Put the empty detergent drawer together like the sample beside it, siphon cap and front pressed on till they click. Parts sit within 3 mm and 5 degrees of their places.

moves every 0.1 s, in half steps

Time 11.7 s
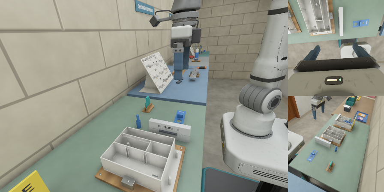C524 R528530355500600499543501590110e616470381

R500498500500500500460
R492506506500500500460
R482520516500500500460
R465538529500500500460
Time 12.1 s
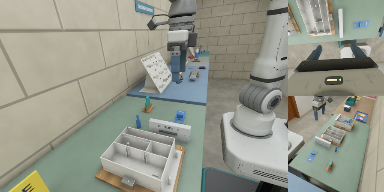C524 R525533357500600499543501590091e615470381

R452552539500500500460
R445562545500500500460
R444564547500500500460
R444562547500500500467
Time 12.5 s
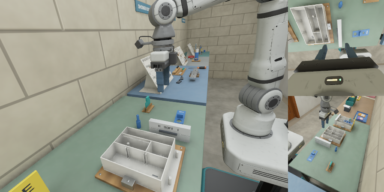C524 R513547367501600499543501590055e604471380

R444562547
R444562549
R444562549
R444562547
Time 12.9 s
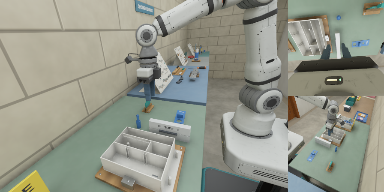C524 R500561377501600499543501590036e590474381

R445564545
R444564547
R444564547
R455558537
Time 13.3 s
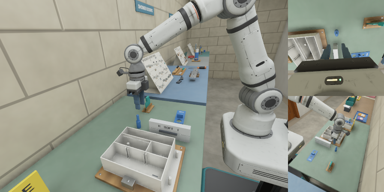C524 R490574386501600499543501590036e575480384

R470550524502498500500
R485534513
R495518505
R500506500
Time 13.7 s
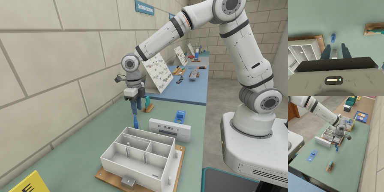C524 R485582390501600500542500591036e568484385

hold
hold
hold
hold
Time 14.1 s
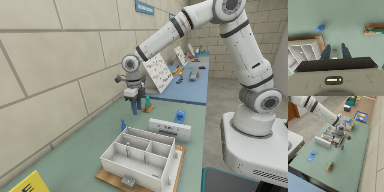C524 R485582390500600500542500591036e568484385

hold
R500496500
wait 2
R498496500
R483492494
R462488485
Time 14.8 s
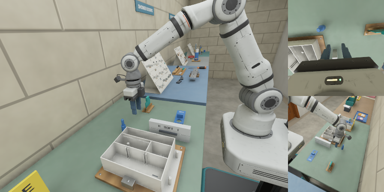C524 R485582390500600500543500591036e567484385

R439484478
R426484473498502502500
R433496477
R454508484
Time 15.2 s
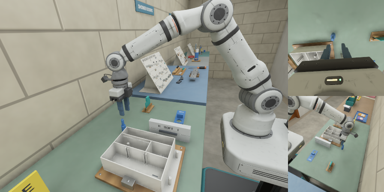C524 R470579384500600499543501590036e558491383

R477512493
R494508499
R500502500
hold
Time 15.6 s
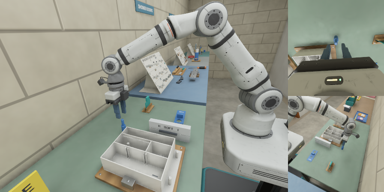C524 R467582383500600499543501590036e555493383

hold
R502510498
R502524498502500500500
R500536498
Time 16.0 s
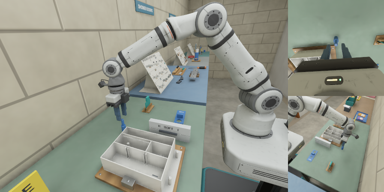C524 R467586383500600499543501590036e554494383

R500538500
R500528500
R500512500
R502502498
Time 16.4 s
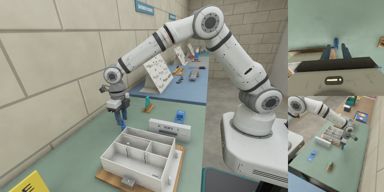C524 R467591383500600499543501590036e552495383

R502500500
R500498500
R500498500500500500471
hold
hold
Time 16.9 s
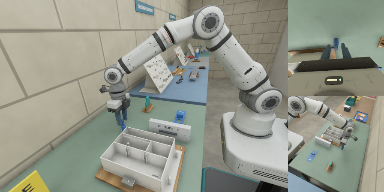C524 R467591383500600499543501590030e552495383

hold
hold
hold
hold
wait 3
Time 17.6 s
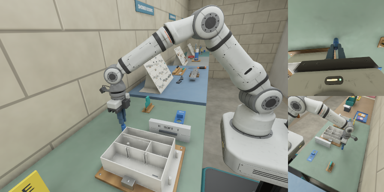C524 R467591383500600499543501590012e552495383

R500476500
R500452498
R504428491
R505414479
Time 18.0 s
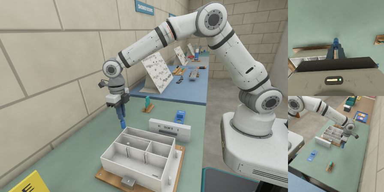C524 R467582382500600499543501590012e555493382

R511414459
R517428440
R523454423
R526476413
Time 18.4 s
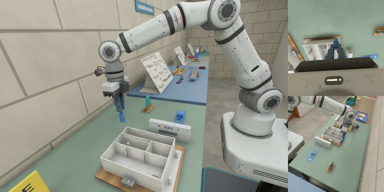C524 R470568372499600500543501590012e561488378

R527490408498498500500
R526498410
R522508429
R514518454
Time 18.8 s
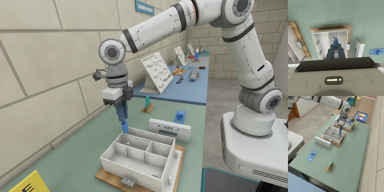C524 R476568352500600499542501591012e565487371

R507518479
R502512492
hold
hold
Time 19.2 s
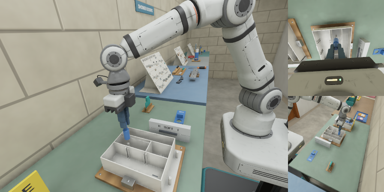C524 R477571349500600499542501591012e564487370

hold
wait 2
R500500502
R500504502
R500514502
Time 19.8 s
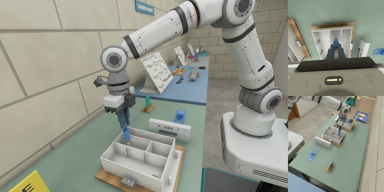C524 R477572349500600499542501591012e564487370

R500522500
R500524500
R500520500
R500518500
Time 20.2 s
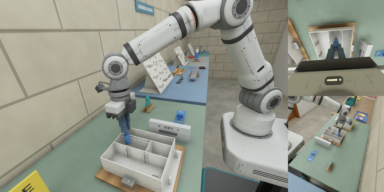C524 R477577349500600499542501591012e563488369

R500514500
R500506500
R500500500
hold
hold
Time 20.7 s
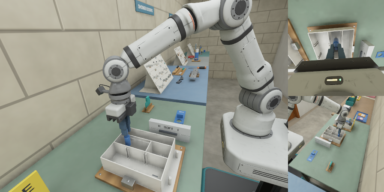C524 R477579349500600499542501591012e562489369

R500514500
R500532498
R500532498
R502524500
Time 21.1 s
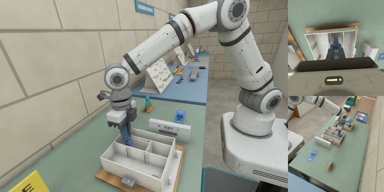C524 R477585349500600499542501591012e560490369

R502518500
R500514500
R500510500
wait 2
R500502498500500500500
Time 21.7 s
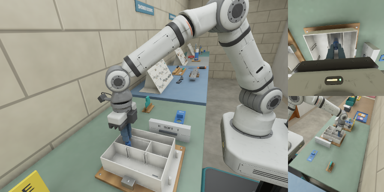C524 R477586349500600499542501591012e560490369

R500494498
hold
hold
R500494500500500500514
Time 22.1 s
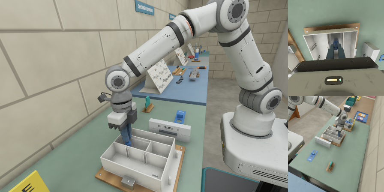C524 R477586349500600499543501591012e560490369

R500496498
hold
hold
hold
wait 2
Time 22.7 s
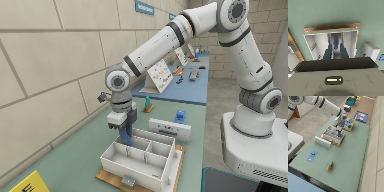C524 R477586349500600499542501591026e560490369

R500476502
R505452505500500500508
R529444525
R555454547500498500500
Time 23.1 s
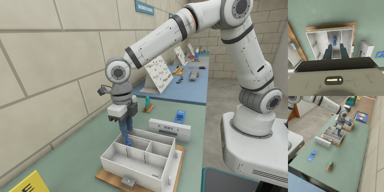C524 R479579351500600499542501591028e564487370

R574476562
R581498567500498500500
R583510568
R583512570500498498500
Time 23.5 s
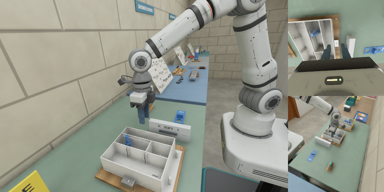C524 R496577365499600499541502591034e580478377

R583512570
R583512570
R585512570502498500500
R583514570
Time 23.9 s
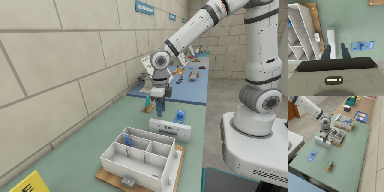C524 R515581381499600499540502592034e594473382

R583514570500498498500
R583514570
R581520567502498498500
R576528562502498498500
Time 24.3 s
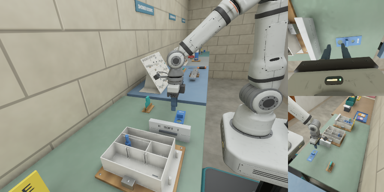C524 R533585396499600499539501592034e606471384

R555536547
R532540530
R513530513
R503516503
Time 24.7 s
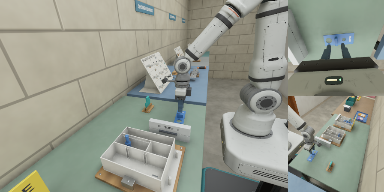C524 R541593403500600499538501592034e606471385

hold
hold
hold
R495510503
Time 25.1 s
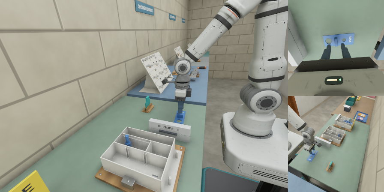C524 R541594403500600500538500592034e606471386

R493526505
R495534503
R500534500
R502524500
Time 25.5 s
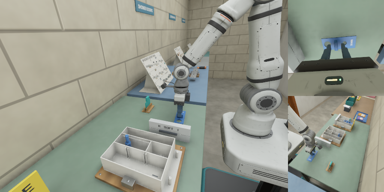C524 R540601403500600500539500592034e599472387

R500512500
hold
hold
R500498500500500500473
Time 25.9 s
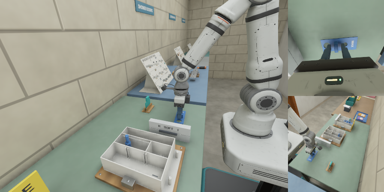C524 R540603403500600500539500592034e597473388

hold
hold
hold
hold
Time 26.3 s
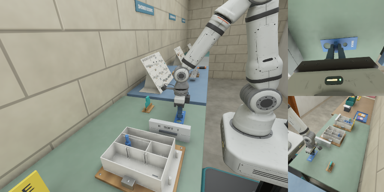C524 R540603403500600500539500592011e597473388

hold
hold
hold
R498476498500490500500
R495450495500480500500
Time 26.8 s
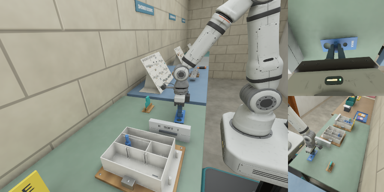C524 R540599403500600500534500594011e599472387

R482428482500466500500
R465420465500456500500
R448430449500452500500
R436448437500450500500
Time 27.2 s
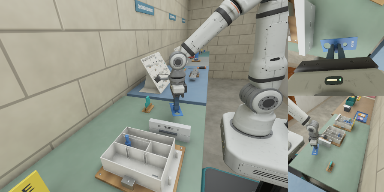C524 R531584394500600500502500600011e606471384

R430466429498450500500
R427476424498450500500
R427480424500450500500
R425482424500450500500
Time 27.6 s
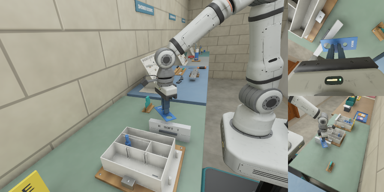C524 R516579378500600501464500593011e596473382

R425484424498450502500
R425484424498450502500
R425482424500450500500
R425482424500450500500
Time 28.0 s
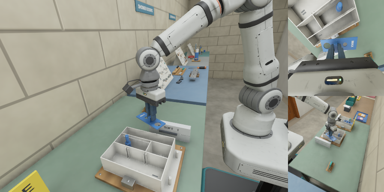C524 R499575361500600500432500573011e583477376

R427484424500450502500
R430486427498452502500
R443498442498460500500
R460512460500472500500
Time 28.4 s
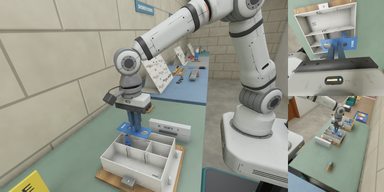C524 R485574347501600500412501547011e571483370

R480514479500484502500
R495508495
R502504502
hold
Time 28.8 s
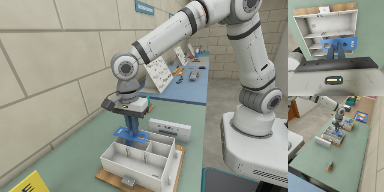C524 R484576346500600500410500543011e568485368

hold
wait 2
R500498500
R500502500
R500506500
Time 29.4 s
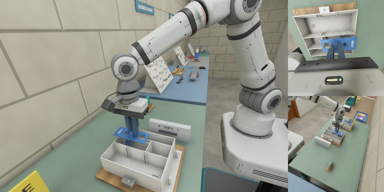C524 R484577346500600500410500543011e568485368

R500508498
R500508498
R500508500
R500508500
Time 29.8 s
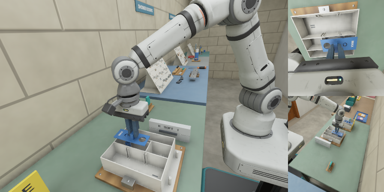C524 R484580345500600500410500543011e567486368

R500508500
R502508500
R502508500
R500510500
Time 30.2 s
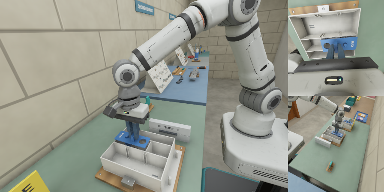C524 R484582345500600500410500543011e566486368

R500510500
R500510500
R500508500
R500508500
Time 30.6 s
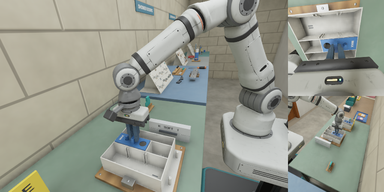C524 R484585345500600500410500543011e565487368

R500508500
R500508500
R500508500
R500506500
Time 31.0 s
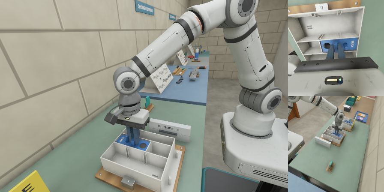C524 R484587345500600500410500543011e564487367

hold
R500498500
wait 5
R502498500500500500510
hold
hold
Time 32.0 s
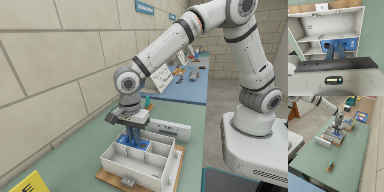C524 R484587345500600500410500543019e564487367

R500496500
hold
hold
hold
R500476500
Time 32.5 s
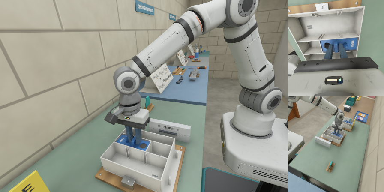C524 R484587345500600500410500543021e565487367

R501456506500500500513
R505446532
R511450562
R514466585
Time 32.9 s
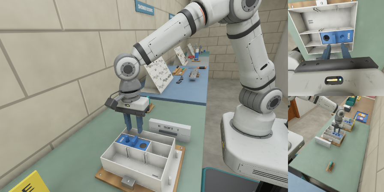C524 R485577352500600500410500543034e569484371

R516484594
R517496598
R517498598
R519498599500502498500
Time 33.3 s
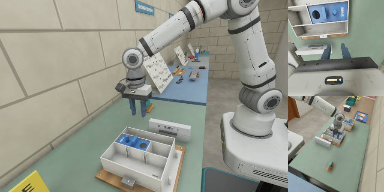C524 R489575373499600499410500543034e574481379

R519498599
R517498598
R517496598
R517496598
